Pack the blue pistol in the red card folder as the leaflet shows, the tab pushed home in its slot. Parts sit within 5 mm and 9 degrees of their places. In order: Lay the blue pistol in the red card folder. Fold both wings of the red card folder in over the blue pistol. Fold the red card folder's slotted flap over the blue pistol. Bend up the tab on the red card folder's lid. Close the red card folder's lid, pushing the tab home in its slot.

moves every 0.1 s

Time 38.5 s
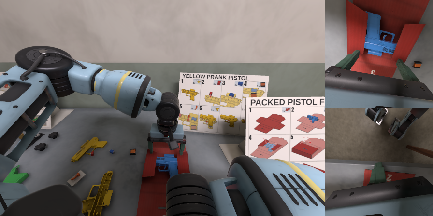C532 R514608269500600499404500473000e589544260 L507601329500600501400500506107e434520327

R500501506
R500501505
R500500503
R500498502
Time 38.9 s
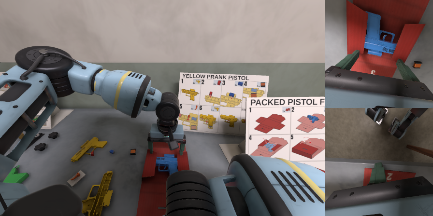C532 R514607270500600499404500473000e589544260 L507601329500600500400500506107e434520327

R500495502e502492499
R500491503e502491499
R500488504
R501485505
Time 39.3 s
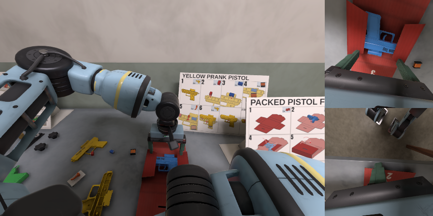C532 R514603271500600499404500473000e589541260 L507601329500600500400500506107e434520327

R501480508
R501477512
R501476517
R501479518502501500500
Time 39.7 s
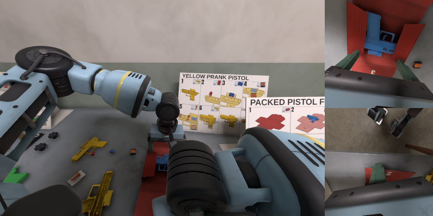C532 R514595274500600499404500473000e589537260 L507601329500600501400500506107e434520327

R501487510504506500500
R501499497506512500500
R501514486507515500500
R501526483507515501500
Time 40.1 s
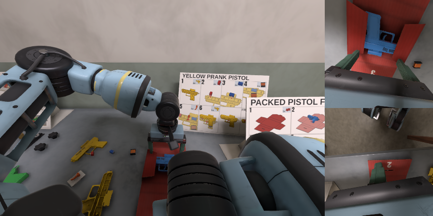C532 R514596272501600507400502490000e589534259 L507601329500600500400500506107e434520327

R501531487506515501500e501509501
R501529494505513501500
R500520498503509501500
R500509500
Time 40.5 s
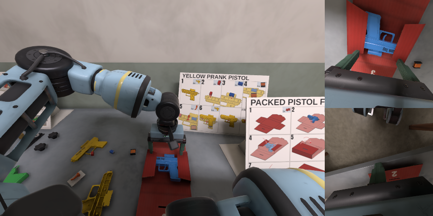C532 R514606269501599514400500507000e589539260 L507601329500600500400500506107e434520327

R500503500501501500500
hold
R500501501500500500500
hold
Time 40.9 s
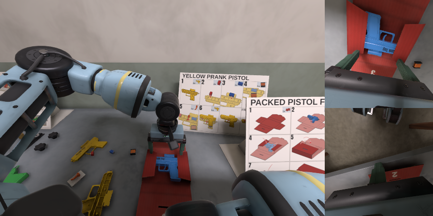C532 R514606269501599514400500507000e589539260 L507601329500600500400500506107e434520327

hold
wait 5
R501501506506500500500
R502500511511500499500
R501495511512500499500
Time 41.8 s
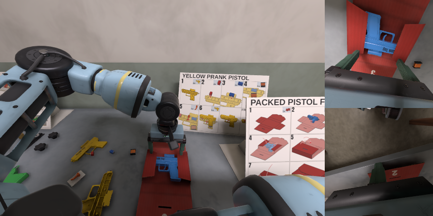C532 R515607271502598522400500507000e589538260 L507601329500600500400500506107e434520327

R500489509510500500500
R501485512509500500500
R501483515508500499500 L499508500
R501482518508500499500
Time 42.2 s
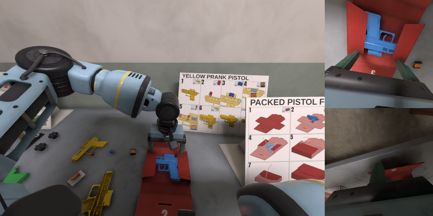C532 R515601274502594534400500507000e589534259 L507601329500600501400500506107e434520327

R501483519507500500500
R502486519504500500500
R502488520502500500500
R502490519
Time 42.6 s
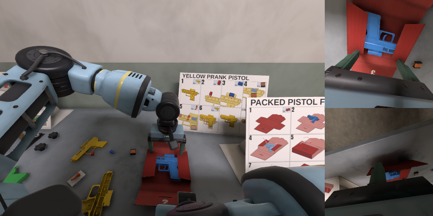C532 R515594282503591541400500507000e589530258 L508601329500600501400500506107e434520327

R501492518
R501497516
R501503514
R501514513
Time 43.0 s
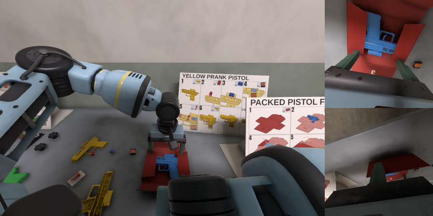C532 R516592288503591541400500507000e590530258 L508601329500600501400500506107e434520327

R501523511
R500525508
R500522506e498510503
R501518505500500503500
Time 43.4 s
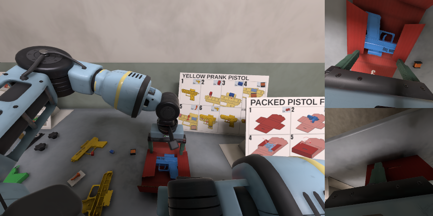C532 R516602291503591541400500507000e589536260 L508601329500600501400500506107e434520327

R501510504500499506500
R502500505500498510500
R503494505500497513500
R503491506498497515500
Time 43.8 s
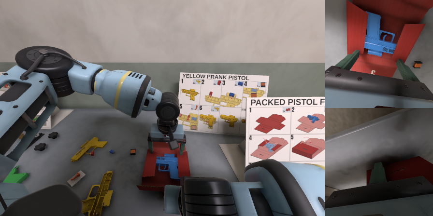C532 R517603293490591540401487504000e596540256 L508601329500600501400500506107e434520327

R502490508497497516500
R503490511495496516500
R504491511493496516500
R504492512492496516500
